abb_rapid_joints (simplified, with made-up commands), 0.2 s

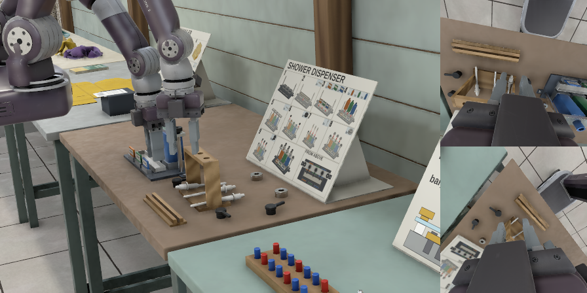R joints 39 21 34 105 -2 21 85, 318 -405 172, -1 0 -100, -84 54 0, 38. L joints -60 50 27 65 -1 38 -120, 305 -229 117, 2 0 -100, 1 100 0, 30. Torso joints 801. Base. Camera -171 -1864 615, 35 89 -28, 92 -39 -7
T_ROB_R: MoveAbsJ [39.5,21.0,33.5,104.6,-1.5,21.0,84.7], v10, fine, tool0;
T_ROB_R: g_MoveTo 38.2;
T_ROB_L: MoveAbsJ [-60.0,49.6,26.5,65.4,-1.3,37.5,-119.8], v10, fine, tool0;
T_ROB_L: g_MoveTo 30.1;
Set_torso [801.2];
Set_base [0.0,0.0,0.0];

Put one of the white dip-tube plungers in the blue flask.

T_ROB_L: MoveAbsJ [-60.9,50.2,28.1,65.2,-10.6,33.1,-111.3], v100, fine, tool0;
Set_base [0.0,-0.1,0.0];
